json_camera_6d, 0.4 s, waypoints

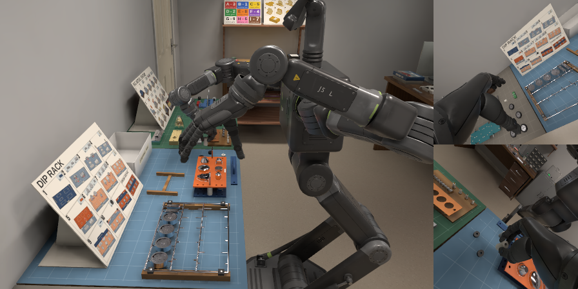R -48 -27 1454, -1 91 42, 99 -4 9, 9, tips 15 34 124, 24 57 125, 6 58 125, -9 41 59, -21 40 53. L -7 19 721, -1 91 42, 100 2 -3, 96, tips 15 12 123, 21 -106 124, 4 -106 125, -13 -107 122, -28 -104 102. Base. Camera 687, 0 -91 -42
{"right": {"position": [-0.048, -0.027, 1.454], "rotation": [-0.102, -0.415, 0.904, 0.995, -0.038, 0.095], "gripper": 0.009, "thumb": [0.015, 0.034, 0.124], "index": [0.024, 0.057, 0.125], "middle": [0.006, 0.058, 0.125], "ring": [-0.009, 0.041, 0.059], "little": [-0.021, 0.040, 0.053]}, "left": {"position": [-0.007, 0.019, 0.721], "rotation": [0.036, -0.417, 0.908, 0.999, 0.020, -0.031], "gripper": 0.096, "thumb": [0.015, 0.012, 0.123], "index": [0.021, -0.106, 0.124], "middle": [0.004, -0.106, 0.125], "ring": [-0.013, -0.107, 0.122], "little": [-0.028, -0.104, 0.102]}, "base": [0.000, 0.000, 0.000]}

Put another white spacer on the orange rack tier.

{"right": {"position": [-0.020, -0.040, 1.373], "rotation": [-0.216, -0.408, 0.887, 0.976, -0.089, 0.197], "gripper": 0.000, "thumb": [0.016, 0.049, 0.119], "index": [0.022, 0.050, 0.122], "middle": [0.006, 0.049, 0.121], "ring": [-0.010, 0.042, 0.057], "little": [-0.021, 0.041, 0.051]}, "left": {"position": [-0.007, 0.019, 0.721], "rotation": [0.036, -0.417, 0.908, 0.999, 0.020, -0.031], "gripper": 0.096, "thumb": [0.015, 0.012, 0.123], "index": [0.021, -0.106, 0.124], "middle": [0.004, -0.106, 0.125], "ring": [-0.013, -0.107, 0.122], "little": [-0.028, -0.104, 0.102]}, "base": [0.000, 0.000, 0.000]}
